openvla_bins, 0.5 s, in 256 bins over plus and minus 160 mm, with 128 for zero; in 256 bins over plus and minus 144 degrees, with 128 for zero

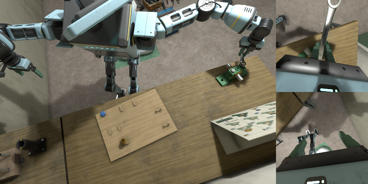R -590 -97 895, 8 42 90, -98 -11 14, 110. L 651 -237 1008, 8 42 90, 96 21 -18, 18. Base. Camera 973, -8 -41 -91

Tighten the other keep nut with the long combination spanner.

128 128 128 128 128 128 255 128 134 125 128 128 128 19 128 128 128
